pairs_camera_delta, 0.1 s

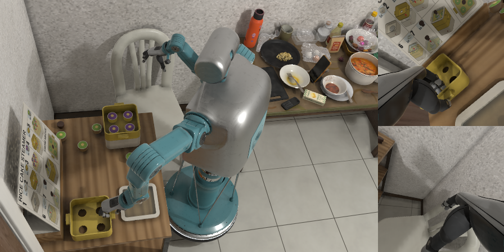R -177 -310 2026, -12 57 81, -88 -44 18, 96, tips 15 -12 123, 21 106 124, 4 106 125. L -315 354 1631, -11 57 81, 98 -9 20, 20, tips 15 -28 125, 24 -62 126, 6 -63 126. Base. Camera 1624, 12 -57 -81

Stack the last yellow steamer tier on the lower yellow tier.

L: position x=+0 y=+0 z=+0 grip=-18 thumb thumb_x=+1 thumb_y=-19 thumb_z=-5 index index_x=-1 index_y=+6 index_z=-2 middle middle_x=+0 middle_y=+9 middle_z=-3 | base forward=+0 left=+0 turn_left=+0.0
